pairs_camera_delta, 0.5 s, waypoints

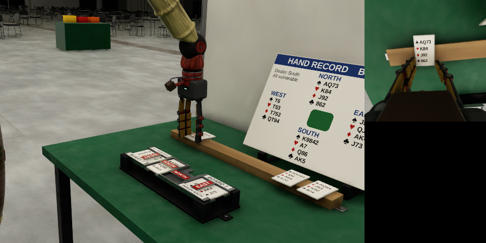R 30 38 1202, -1 95 32, 59 26 -76, 56. Base. Camera 1290, 4 -96 -29

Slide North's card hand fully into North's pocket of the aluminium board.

position x=+15 y=-31 z=-44 rotation rx=-1.1 ry=+25.7 rz=+8.3 grip=-6 | base forward=+0 left=+0 turn_left=+0.0
